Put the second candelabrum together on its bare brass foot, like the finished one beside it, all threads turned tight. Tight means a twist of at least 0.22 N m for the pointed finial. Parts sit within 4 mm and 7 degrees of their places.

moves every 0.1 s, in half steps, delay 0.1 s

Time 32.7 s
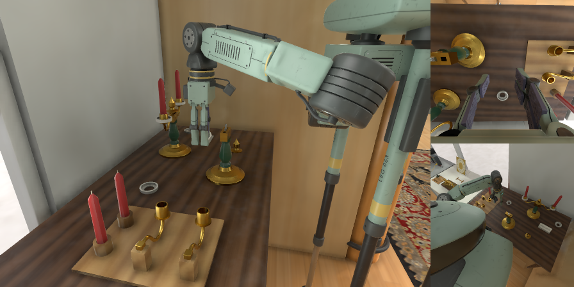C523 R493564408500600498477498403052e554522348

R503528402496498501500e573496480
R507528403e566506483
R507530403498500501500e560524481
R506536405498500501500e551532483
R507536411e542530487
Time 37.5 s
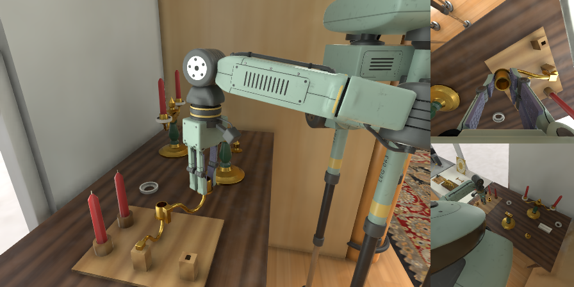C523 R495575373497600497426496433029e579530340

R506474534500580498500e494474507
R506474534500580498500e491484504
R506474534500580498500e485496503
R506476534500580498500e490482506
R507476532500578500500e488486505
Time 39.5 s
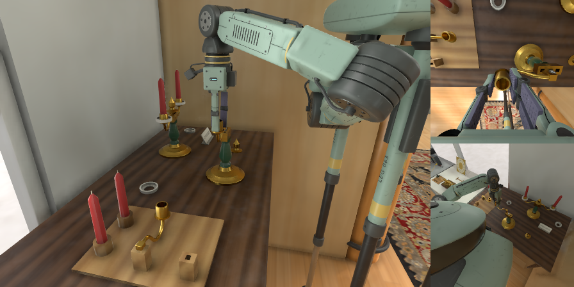C523 R502554411500600500523500597029e561518347

hold
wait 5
R500502500
R500506500
R500508500
R500510500
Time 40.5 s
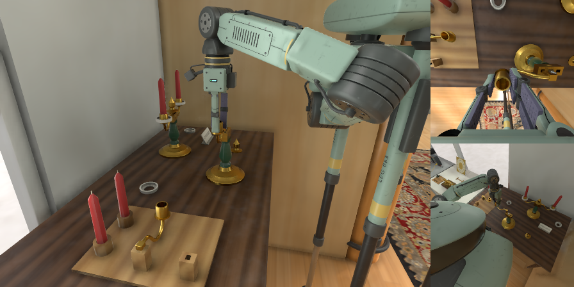C523 R502555411500600500523500597029e561519347

R500510500
R500510500
R500510500
R500508500e502500499
R500508500e502500499
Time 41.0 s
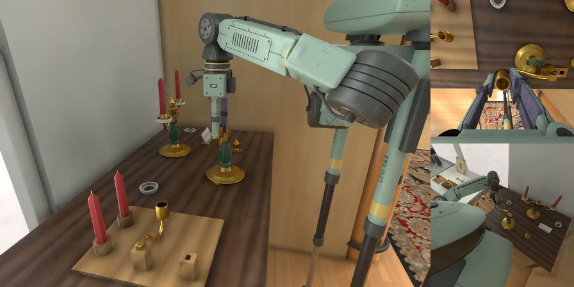C523 R502558411500600500523500597029e561521346

R500510500e502502499
R500510500
R500510500
R500510500
R500510500
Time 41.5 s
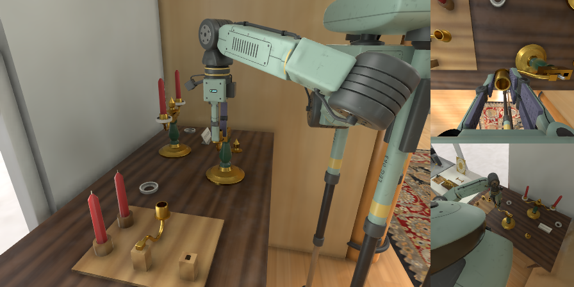C523 R502562411500600500523500597029e561522346

R500510500
R502506500
hold
R500498500
hold
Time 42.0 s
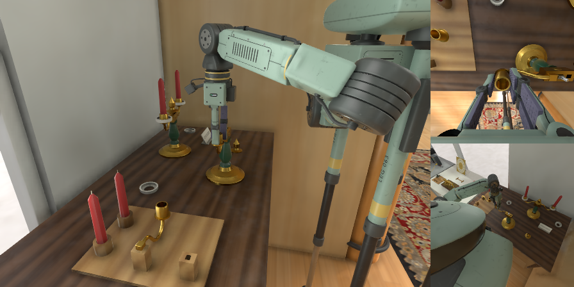C523 R502563411500600501522499597029e561523345

hold
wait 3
R500500500500500500515
hold
hold
hold
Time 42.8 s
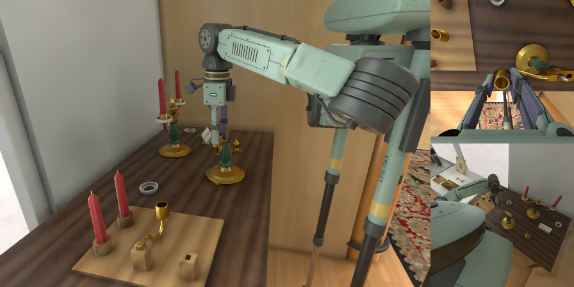C523 R502563411500600500523500597034e561523345

hold
hold
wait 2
R500480500
R498458500500496500508
R487448495500476500500e501462515
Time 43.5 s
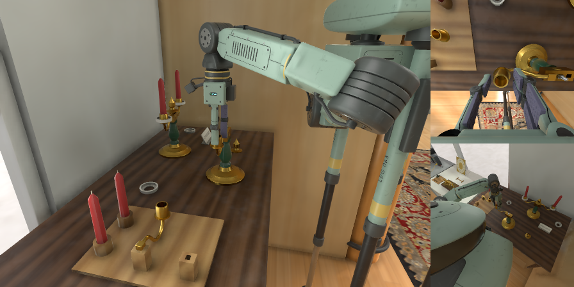C523 R502562411500600500523500597044e561522346

R474454490500454500500e504452517
R461478484500436500500e502456517
R451504482502426500500e500464516
R447516481502422500500e491484510
R451520480502418500500e478506505
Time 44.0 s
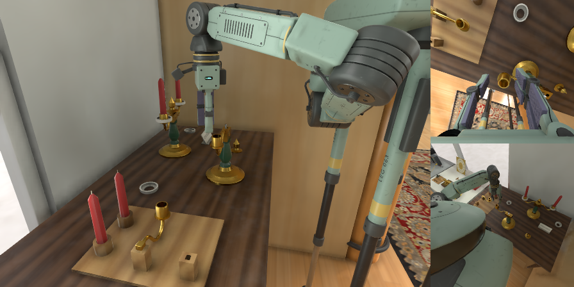C523 R494554408500600501477499597052e561512350

R455522481500420502500
R456522479500420502500e480516499
R460522478500420502500
R463524473501420502500
R468522470500420502500e493516496
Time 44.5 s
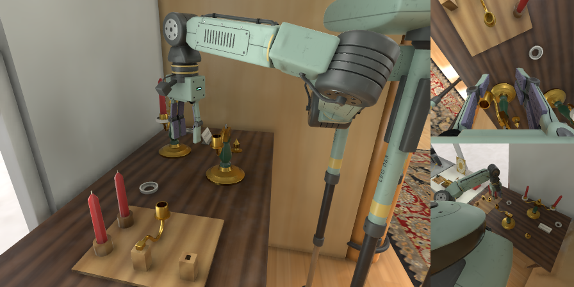C523 R482560402499600501416499554052e555514351

R471522466500418502500
R473524465500422502500
R479522460499422504500e500518492
R483522459499422504500
R486524456500420502500
